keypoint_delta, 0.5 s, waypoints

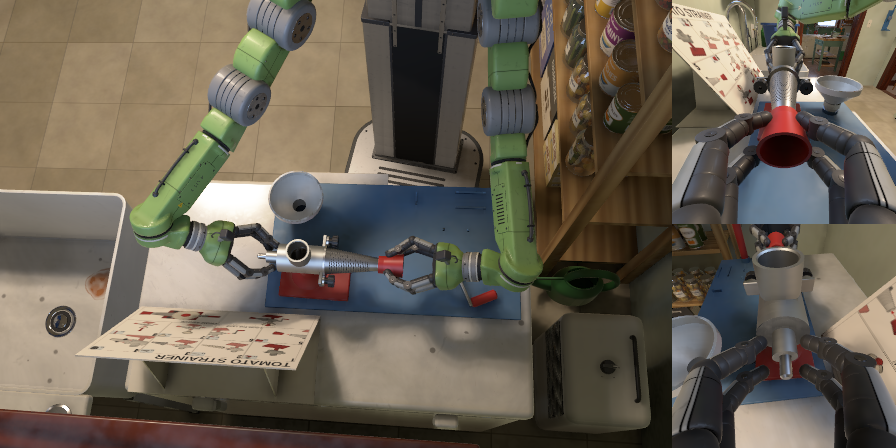R -278 1298 401, 81 57 -12, -15 0 -99, 34, tips 18 -25 147, 18 25 147, -18 25 147, -18 -25 146. L -12 1293 372, -96 25 11, 12 0 99, 23, tips 19 19 145, 18 -20 145, -18 -15 145, -18 16 144. Base. Camera 1424, -9 94 34, 99 10 0

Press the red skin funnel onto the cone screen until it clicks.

R469464503496506509501501499t500498500i500502500m500502500r500498500 L505498500500501504499501495t500501500i500499500m500499500r500501500 B500500500
